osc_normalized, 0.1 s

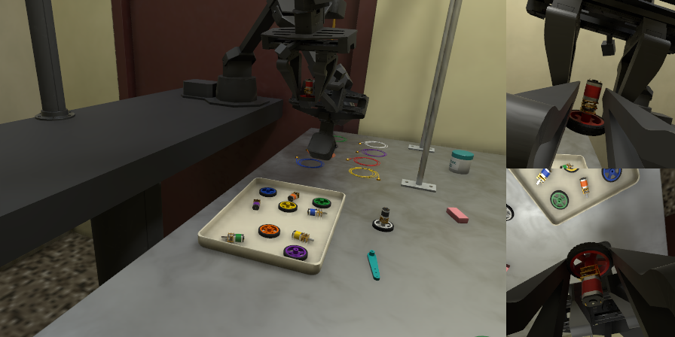R 434 -3 199, 6 25 -97, -99 17 -1, 33. L 436 3 208, -14 -93 35, -99 14 -1, 20. Camera 607 -623 296, -37 86 -35, 91 41 4

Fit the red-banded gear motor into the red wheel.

[0.000, 0.000, 0.000, 0.000, 0.000, 0.000, 0.31, 0.000, 0.000, 0.000, 0.000, 0.000, 0.000, 0.21]
